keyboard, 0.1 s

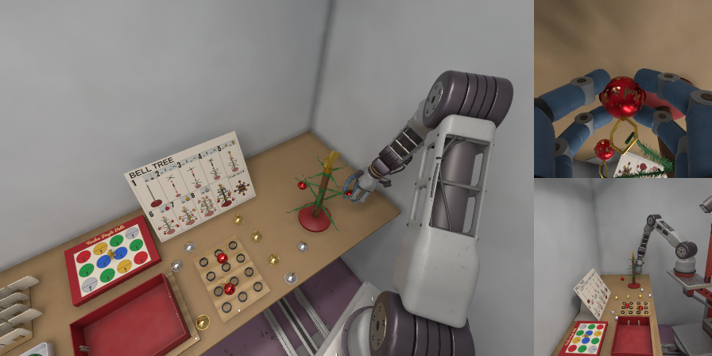R 333 847 603, -35 93 4, -12 0 -99, 20, tips 19 -18 145, 18 18 145, -18 17 145, -18 -17 145. Base. Camera 939, 0 78 63, 100 0 0

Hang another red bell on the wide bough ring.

> a4 f5 s2 x15
